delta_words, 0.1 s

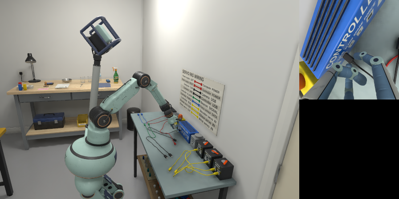R 268 749 1452, 51 86 7, -82 50 -26, 31, tips 0 28 101, 19 10 146, -19 10 146. Base. Camera 795, 1 32 95, 100 -3 0

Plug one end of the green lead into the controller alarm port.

R left 1 up 1 close 1t500500501i500500500m500500500 B500500500
